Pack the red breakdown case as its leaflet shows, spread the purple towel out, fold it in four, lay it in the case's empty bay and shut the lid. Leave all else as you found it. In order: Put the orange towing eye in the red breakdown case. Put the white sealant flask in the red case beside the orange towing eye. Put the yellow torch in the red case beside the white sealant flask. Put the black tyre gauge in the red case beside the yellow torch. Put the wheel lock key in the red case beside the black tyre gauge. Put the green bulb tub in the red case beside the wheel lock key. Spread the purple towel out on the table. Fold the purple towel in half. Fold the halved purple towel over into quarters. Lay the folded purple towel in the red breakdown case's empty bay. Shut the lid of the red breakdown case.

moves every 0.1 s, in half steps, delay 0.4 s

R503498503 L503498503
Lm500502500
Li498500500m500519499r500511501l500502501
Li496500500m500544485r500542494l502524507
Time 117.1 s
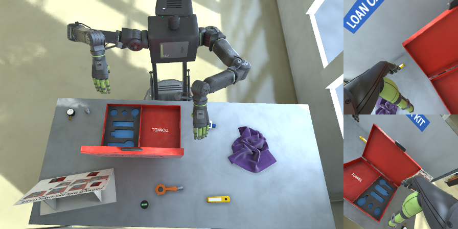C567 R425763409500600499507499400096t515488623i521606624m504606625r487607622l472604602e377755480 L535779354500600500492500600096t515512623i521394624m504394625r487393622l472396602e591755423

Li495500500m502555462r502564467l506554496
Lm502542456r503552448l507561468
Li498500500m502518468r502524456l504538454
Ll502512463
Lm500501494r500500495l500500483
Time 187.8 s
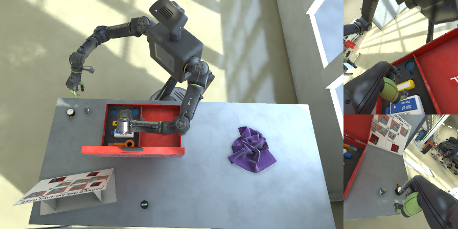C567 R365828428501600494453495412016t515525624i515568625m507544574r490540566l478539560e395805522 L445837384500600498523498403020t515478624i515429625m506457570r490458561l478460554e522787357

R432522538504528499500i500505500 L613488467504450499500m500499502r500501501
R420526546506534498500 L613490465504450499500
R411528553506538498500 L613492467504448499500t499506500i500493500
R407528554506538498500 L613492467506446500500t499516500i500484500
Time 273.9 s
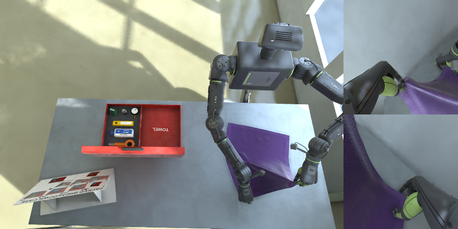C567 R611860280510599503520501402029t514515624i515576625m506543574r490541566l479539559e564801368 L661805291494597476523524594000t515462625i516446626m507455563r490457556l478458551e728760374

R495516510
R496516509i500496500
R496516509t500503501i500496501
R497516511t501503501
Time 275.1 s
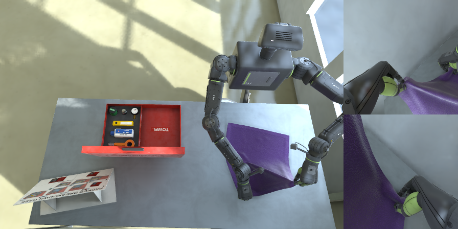C567 R610860283510599502520500402009t514527624i516558626m506543574r490541566l479539559e559803369 L661805291494597476523524594000t515462625i516446626m507455563r490457556l478458551e728760374

Rt502506498i502489496m500500499
Rt503519493i504475489m500500497r500500497l500500498
R495506506t505531487i507465481l501500497
R495486506t505531487i506467481m500500497r500500497
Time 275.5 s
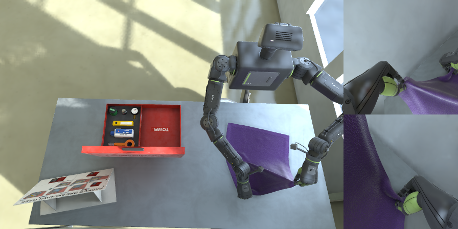C567 R610860284510599502520500402002t514532624i516556627m506543574r490541566l479539559e557803369 L661805290494597477523524594000t515462625i516446626m507455563r490457556l478458551e728760374

R487460506496500499500m500500497r500500497l501501497e470482498
R478434509492502500500t505530486i507467480m500500497r500500497
R467424514492502500500t505531485i507465480m500500497l500500498
R463424515489502499500m500500497r500500497l500500498
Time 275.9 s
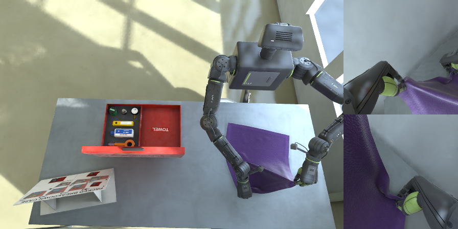C567 R610860285510599502520500402000t514536623i517551625m506543572r490541564l479539557e557804370 L661805290494597477523524594000t515462625i516446626m507455563r490457556l478458551e728760374

R460428514489502499500m500500497l500500498
R462428511490502501500t505532485i507465479m500500497r500501497l500501498
R467434509490502501500m500500497l500501498
R474448510492502500500m500501498r500501498
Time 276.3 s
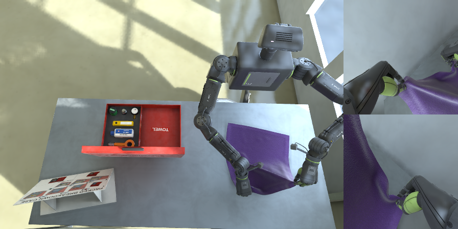C567 R605847286510599497519495402000t514536623i517551626m506543568r490540561l479540554e548799370 L661805290494597477523524594000t515462625i516446626m507455563r490457556l478458551e729760374

R483468507r500501498l500501499
R493486504m500501499
Rm500501499r500501499
Rr500501499
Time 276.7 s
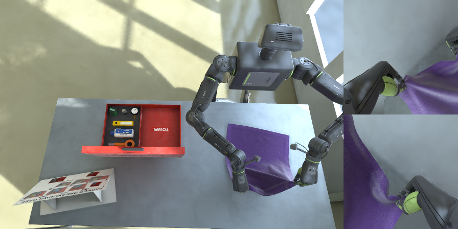C567 R597833288509599488517487402000t514536623i517551626m506544564r490541558l478541552e537795373 L661805290494597477523524594000t515462625i516446626m507455563r490457556l478458551e729760374

hold
hold
hold
hold
R501498502
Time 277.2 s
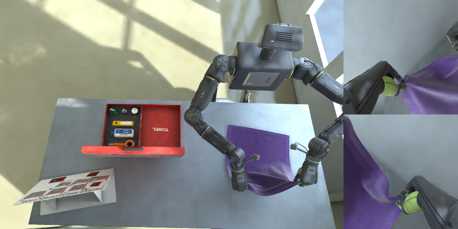C567 R596830288509599487517486402000t514536623i517551626m506545563r490543556l478542551e535794374 L661805290494597477523524594000t515462625i516446626m507455563r490457556l478458551e729760374

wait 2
R499496504 L499496504
R497482511500496500500 L500490508500502500500
R491462519498494499500 L504482515502506501500
R484436532498492499500e467470509 L507470525505510503500
R481416543499488498500 L509460533506514505500
R478402548499486498500 L511454538506516505500
R477398548499484496500 L513452538506516505500
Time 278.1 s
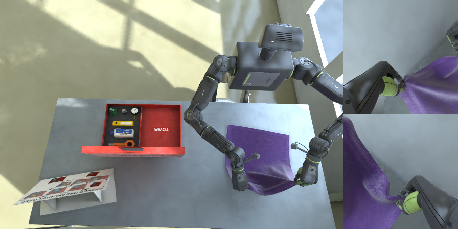C567 R596828289510599487518486403000t514536623i517551626m506545563r490543556l478542551e534794374 L661804291493597477524524594000t515462625i516446626m507455563r490457556l478458551e729759375

R477398550499484496500 L513454538507516504500
R479400550499484498500 L511452538507516504500
R480402554501484498500 L511448545507516504500
R483406557503486497500e477460515 L508442550507516504500
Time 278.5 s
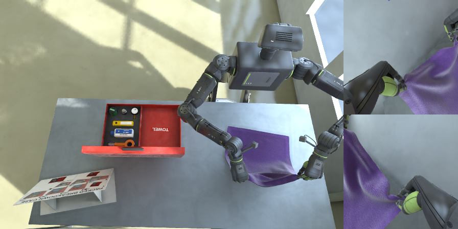C567 R592809298512598487527484405000t514536623i517551626m506545563r490543556l478542551e526786378 L663796298488598482533521592000t515462625i516446626m507455563r490457556l478458551e734757380

R487412562505486496500e479458514 L504436557507514504500
R492418565505486496500 L503434562507514504500e511476524
R492422567507486496500 L502430564507514504500e511474524
R494424566507486496500 L499426567507512502500t504461480
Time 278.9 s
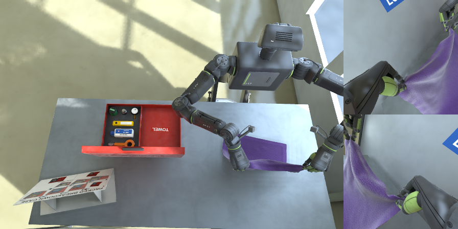C567 R588788310516598488537483409000t514536623i517551626m506545563r490543556l478542551e519778382 L666785307483598489544518588000t516462625i516446626m507455563r490457556l478458551e739755385

R495430568507486496500 L499430569509512502500
R495426568507486496500 L499428567509514504500
R495426568509486495500 L499426567509514504500
R496426566509486495500 L499426567507512504500
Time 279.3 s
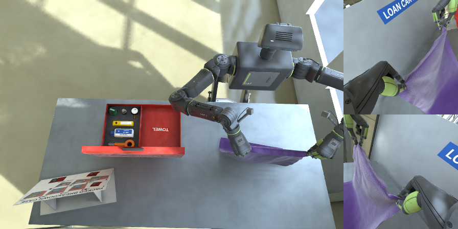C567 R586771324520598494546486412000t514536623i517551626m506545563r490543556l478542551e514769385 L667770321479598495552515584000t516462625i516446626m507455563r490457556l478458551e743751391

R496428566507488496500 L499428567507512504500
R496432564507488496500 L499432563507512504500
R496446551506490498500 L498446551507510502500e494476508
R498462536504492499500 L498462536504508501500
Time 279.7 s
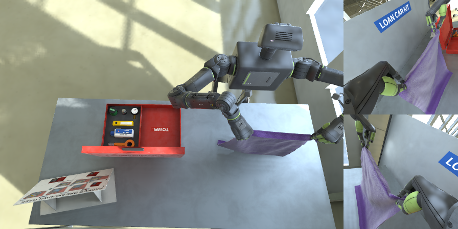C567 R586755339523597502554488417000t514536623i517551626m506545563r490543556l478542551e513763387 L666755336477597503560511579000t516462625i516446626m507455563r490457556l478458551e744747395

R499480519 L499480519
R499494504 L501494504
R499510488 L501510487
R499524473501502502500 L499522473499496498500
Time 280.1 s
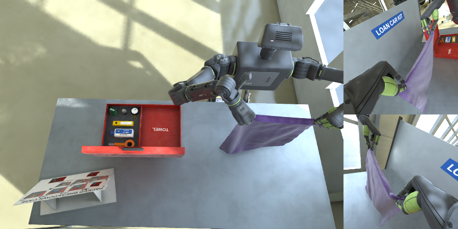C567 R585742351525597508560491421000t515536623i517551625m506545563r490543556l478542551e514756388 L666742348475596510566509575000t516462625i516446626m507455563r490457556l478458551e743743397

R499534461499504502500 L497534461
R499540452497506503500 L497542453498496499500
R498546451497506503500 L500544450497494497500
R498546451497506503500 L500546450497494497500
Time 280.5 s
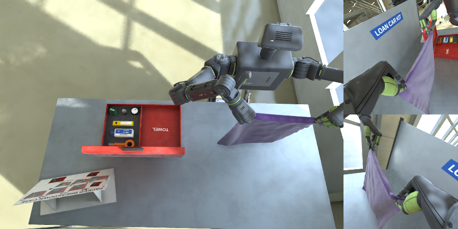C567 R585742350525596509561491421000t515536623i517551625m506545563r490543556l478542551e515755387 L666742347476596510566509574000t516462625i516446626m507455563r490457556l478458551e743742397

R498548451497506503500 L498548451497494497500
R498552451497508503500 L497552453497492497500e494510485
R499560452497508503500 L499560452495492497500e497512488
R499564454495508504500 L499564454495492497500
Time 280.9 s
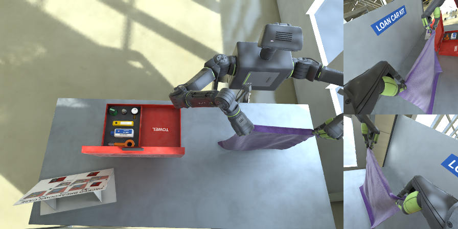C567 R585752340523597506558491419000t515536623i517551625m506545563r490543556l478542551e515760386 L666752336477597508564508577000t516462625i516446626m507455563r490457556l478458551e742745394

R499568454495508504500i507465479 L499566454495490497500
R499570452497508503500 L497568455495490497500
R499570452496510501500e503526497 L497570455495492497500
R499570454495510504500 L497570453497492497500
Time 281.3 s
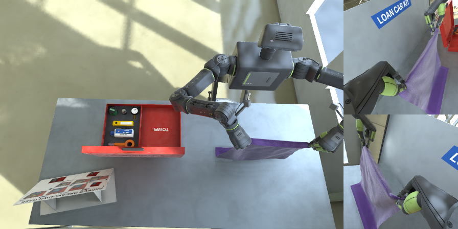C567 R584765328521598503554491416000t514536623i517551625m506545563r490543556l478542551e515766385 L666765325479598505560509580000t516462625i516446626m507455563r490457556l478458551e741748391

R499568454495510504500 L499570454497490497500e488518479
R499568454497508503500 L499570454495490497500e488516481
R499570454497508503500 L497570455495492497500e485522477
R499572454495510504500 L499570454495492497500e483524476
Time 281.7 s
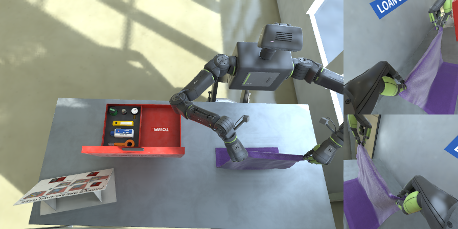C567 R584781317519598500548490413000t514536623i517551625m506545563r490543556l478542551e516773384 L665781314481598501554510583000t516462625i516446626m507455563r490457556l478458551e740753387

R499570454494510502500 L499568452495490497500
R499570454496508501500 L497570455495490497500
R499568454497508503500 L497570455495492497500
R501570454495510504500 L499570454495490497500
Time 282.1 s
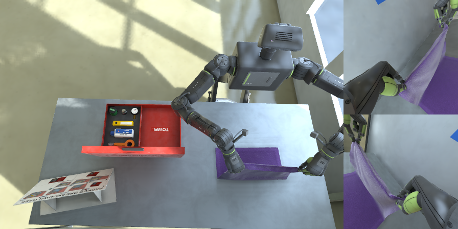C567 R584797306516599496542490410000t514536623i517551625m506545563r490543556l478542551e518779383 L665797303484599497549511587000t516462625i516446626m507455563r490457556l478458551e737757382

R499570454495510504500 L499568454495490497500
R498566459497508503500 L498566457497492497500e465526473
R501552466497506503500 L496552466498494499500e468522476
R500536477496506501500 L497536476498494499500e477520484
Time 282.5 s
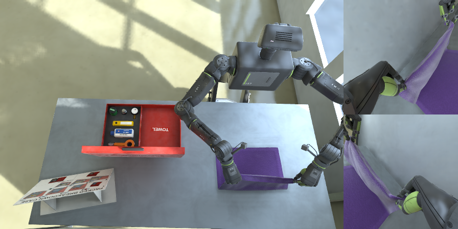C567 R583813295514599493537488408000t514536623i517551625m506545563r490543556l478542551e522786380 L664813292486599493543512589000t515462625i516446626m507455563r490457556l478458551e732763376

R499516490 L499516490e485508490
R500504500
hold
L501498502498500501500
